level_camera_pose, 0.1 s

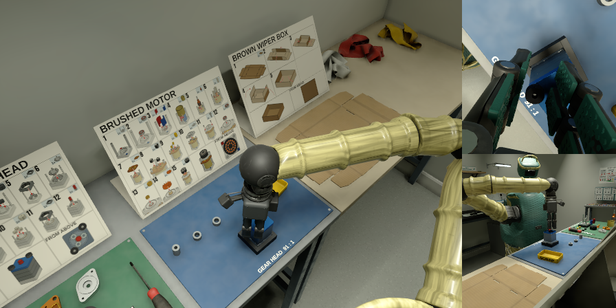R 63 777 465, -1 100 0, 11 0 99, 28. Camera 890, 1 74 67, 100 -1 0
R516694366499600500511500599028

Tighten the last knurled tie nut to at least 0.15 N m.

R516694366499600500513500599034
